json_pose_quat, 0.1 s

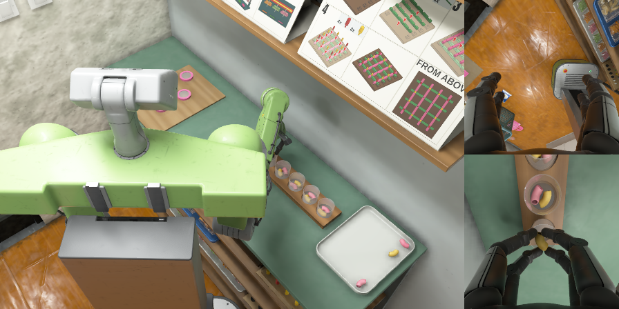R 515 -313 77, 0 0 -100, -65 76 0, 5, tips 18 -14 146, 18 7 146, -18 12 145, -18 -6 146. L 316 369 66, 0 0 -100, 0 -100 0, 126, tips 18 74 147, 18 -74 147, -18 -74 147, -18 74 147. Base. Camera -518 -216 1333, 63 3 -78, 2 -100 -1
{"right": {"position": [0.515, -0.313, 0.077], "rotation": [0.001, -0.345, 0.938, 0.000], "gripper": 0.005, "thumb": [0.018, -0.014, 0.146], "index": [0.018, 0.007, 0.146], "middle": [-0.018, 0.012, 0.145], "ring": [-0.018, -0.006, 0.146]}, "left": {"position": [0.316, 0.369, 0.066], "rotation": [0.000, -1.000, 0.000, 0.001], "gripper": 0.126, "thumb": [0.018, 0.074, 0.147], "index": [0.018, -0.074, 0.147], "middle": [-0.018, -0.074, 0.147], "ring": [-0.018, 0.074, 0.147]}, "base": [0.000, 0.000, 0.000]}

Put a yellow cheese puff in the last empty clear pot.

{"right": {"position": [0.515, -0.313, 0.078], "rotation": [0.001, -0.346, 0.938, 0.001], "gripper": 0.000, "thumb": [0.018, -0.007, 0.143], "index": [0.018, -0.003, 0.141], "middle": [-0.018, 0.005, 0.142], "ring": [-0.018, 0.000, 0.144]}, "left": {"position": [0.316, 0.369, 0.067]}}
